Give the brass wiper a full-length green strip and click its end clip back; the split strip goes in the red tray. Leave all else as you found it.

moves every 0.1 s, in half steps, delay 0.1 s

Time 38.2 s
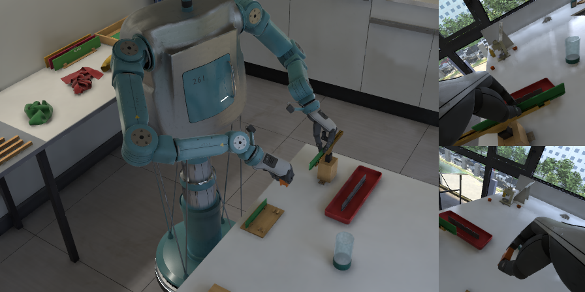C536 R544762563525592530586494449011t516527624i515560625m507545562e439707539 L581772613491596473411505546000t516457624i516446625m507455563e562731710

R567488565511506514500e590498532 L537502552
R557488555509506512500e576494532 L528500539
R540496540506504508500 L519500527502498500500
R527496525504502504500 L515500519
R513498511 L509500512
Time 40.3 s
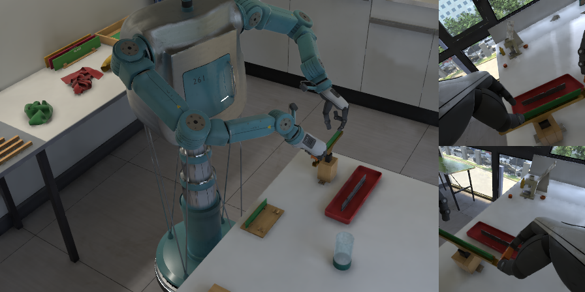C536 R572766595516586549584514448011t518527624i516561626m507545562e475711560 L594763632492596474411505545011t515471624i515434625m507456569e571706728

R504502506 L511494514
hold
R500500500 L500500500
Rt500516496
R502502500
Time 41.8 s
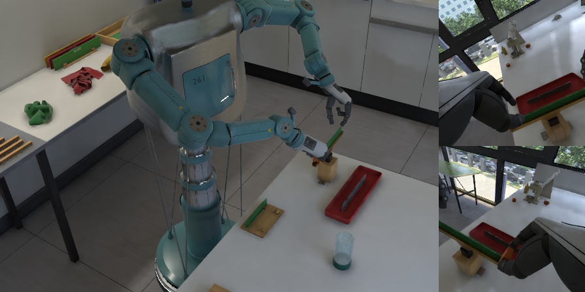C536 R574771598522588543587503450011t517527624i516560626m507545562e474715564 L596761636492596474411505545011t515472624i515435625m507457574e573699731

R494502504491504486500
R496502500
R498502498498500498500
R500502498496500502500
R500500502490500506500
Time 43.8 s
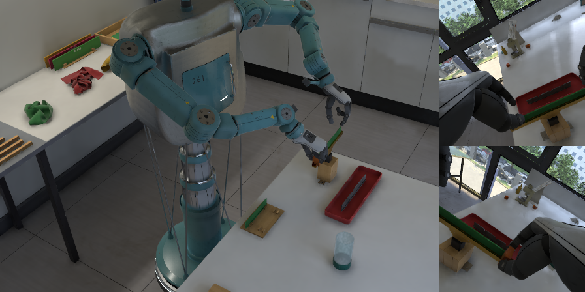C536 R574774599516597518584496446010t517527624i516560625m507545562e481714571 L596761636492596474411505545011t515472624i515435625m507457574e573699731

R498532500e493526516
R498528500
hold
hold
hold
R498514500
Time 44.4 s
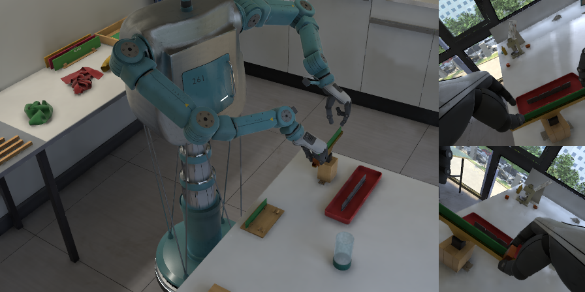C536 R574776599516597519584496446010t517527624i517560625m507545562e480717573 L596761636492596474411505545011t515472624i515435625m507457574e573699731

R498506500
R498500500
R498496500
R498496500
hold
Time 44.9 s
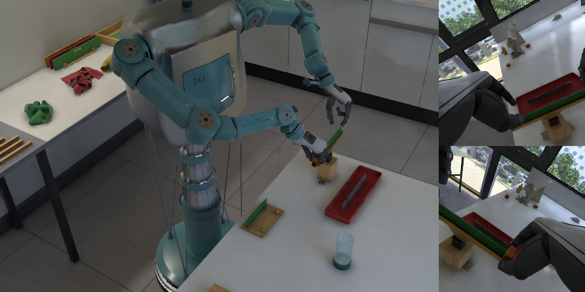C536 R574775600515597518584497446011t517527624i517560625m507545562e480717573 L597761636492596474411505545011t515472624i515435625m507457574e573699731

hold
R500500498t501522493i503479491
R500502498t500508499i501493498
Rt500499500i499500500
R498498500t500499500i499501500
R498488500t500499500i500501500 L494494504
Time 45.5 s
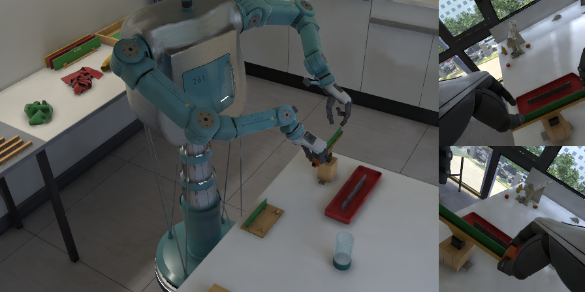C536 R574775599515597518584497446013t517525625i517561626m507545562e480717573 L596761636492596474411505545011t515472624i515435625m507457574e573698731

R498476500t500498500i500502500 L488484509
R492456500t500495499i500507499m500500502 L481474515
R482440501t499491499i499514499m500499506 L475470517
R470438499t498489500i499515500e486480461 L475474513
R462444500t498494500m500500506e484480461 L482480511e491490514
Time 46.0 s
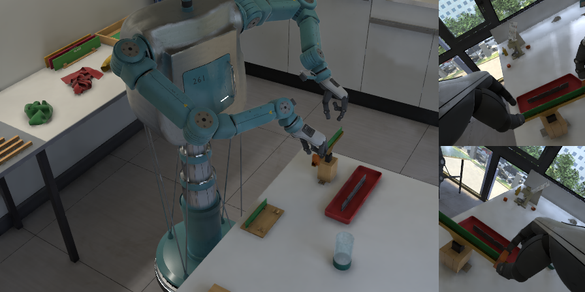C536 R571765600515597518584497446025t517518624i516572625m507544566e478713566 L592756639492596474411505545011t515472624i515435625m507456574e573690734

R468458500m500500506 L492490506
R478472501
R488488501m500499503 L500500500
hold
Rt500500501
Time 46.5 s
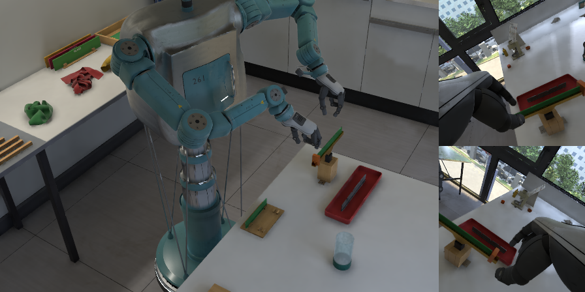C536 R564757599515597518584497446033t515514624i516579626m507544574e476712562 L590754640492596474411505545011t515472624i515435625m507456574e572689735

hold
hold
hold
R502500500
R502500502
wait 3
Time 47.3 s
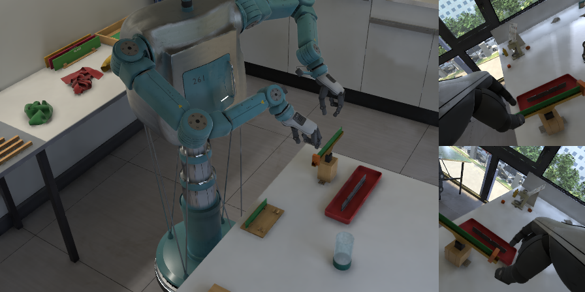C536 R565757600515597518584497446033t515514625i516579626m507543574e476711562 L590754640492596474411505545011t515472624i515435625m507456574e572689735

hold
hold
hold
hold
hold
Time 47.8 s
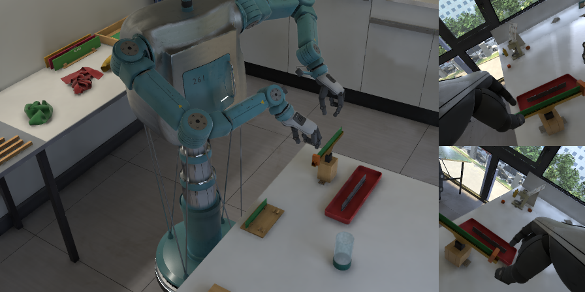C536 R565757600515597518584497446033t515514625i516579626m507543574e476711562 L590754640492596474411505545011t515472624i515435625m507456574e572689735

hold
hold
hold
hold
hold
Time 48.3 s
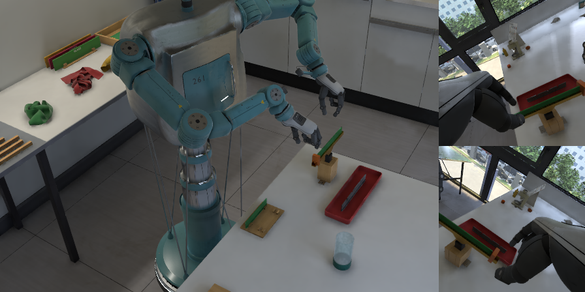C536 R565757600515597518584497446033t515514625i516579626m507543574e476711562 L590754640492596474411505545011t515472624i515435625m507456574e572689735

done
